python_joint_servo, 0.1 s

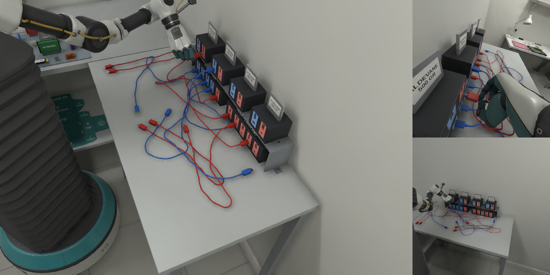R joints 46 8 42 -37 -99 134, 547 -444 118, 24 -28 -93, -72 -70 3, 0, tips 15 36 107, 19 51 108, 7 45 63, -10 43 56, -22 42 51. Torso joints 452. Base. Camera -350 -954 825, 60 28 -75, 48 -87 6
arm.servo_j([0.804, 0.133, 0.737, -0.651, -1.727, 2.345])
arm.gripper.move(0.000)
arm.move_thumb(0.015, 0.036, 0.107)
arm.move_index(0.019, 0.051, 0.108)
arm.move_middle(0.007, 0.045, 0.063)
arm.move_ring(-0.010, 0.043, 0.056)
arm.move_little(-0.022, 0.042, 0.051)
torso.move(0.452)
base.move(0.000, 0.000, 0.000)

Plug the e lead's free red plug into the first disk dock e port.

arm.servo_j([0.807, 0.136, 0.702, -0.640, -1.692, 2.369])
arm.move_thumb(0.018, 0.043, 0.104)
arm.move_index(0.020, 0.045, 0.104)
arm.move_little(-0.021, 0.041, 0.052)
